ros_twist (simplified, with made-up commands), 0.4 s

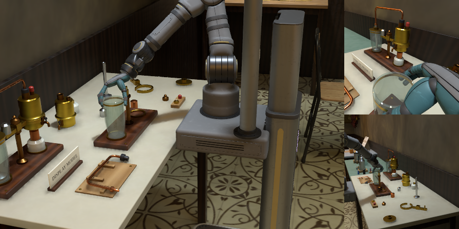R 401 165 145, -18 57 -80, 95 31 0, 65, tips 13 -1 104, 20 77 105, 5 76 106. Base. Camera -230 1491 733, 28 -87 -40, -96 -29 -3

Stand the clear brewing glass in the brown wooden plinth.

twist: {linear: {x: 0.000, y: 0.000, z: 0.000}, angular: {x: 0.00, y: 0.00, z: 0.00}}
gripper: {position: 0.069}
thumb: {thumb_x: -0.005, thumb_y: -0.048, thumb_z: -0.001}
index: {index_x: 0.002, index_y: 0.034, index_z: 0.000}
middle: {middle_x: -0.001, middle_y: 0.023, middle_z: 0.002}
cmd_vel: {linear: {x: 0.000, y: 0.000}, angular: {z: 0.000}}
